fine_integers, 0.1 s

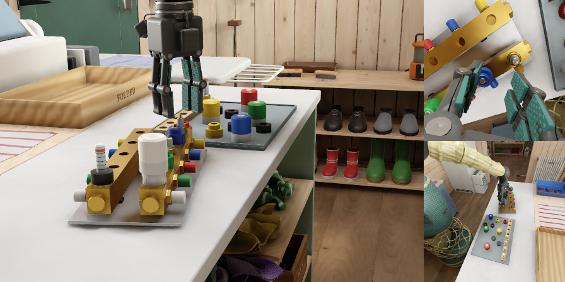R 690 145 116, 0 1 -100, -72 -70 0, 46. Camera 471 1144 350, 15 -95 -28, -99 -15 -2
69039,14477,11639,-28916,12190,94,4567

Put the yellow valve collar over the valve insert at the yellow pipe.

68179,9947,12220,-29517,10661,100,4565
